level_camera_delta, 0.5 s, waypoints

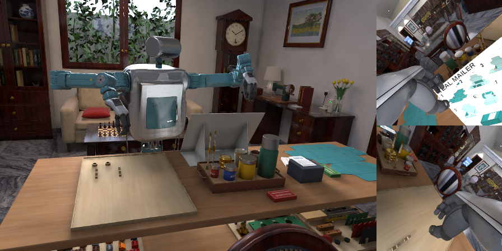R -263 349 1070, 0 100 0, 66 -1 -75, 27, tips 15 26 124, 23 68 125, 6 67 125. L 346 238 1445, 0 100 0, -37 0 93, 28, tips 15 -26 124, 23 -68 126, 7 -68 125. Base. Camera 1391, 2 28 96, 100 -6 0

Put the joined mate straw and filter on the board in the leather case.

R496509499500500500499t500500500i501500501m500501500 L500500500500500500499t500500500m500501500 B500499500
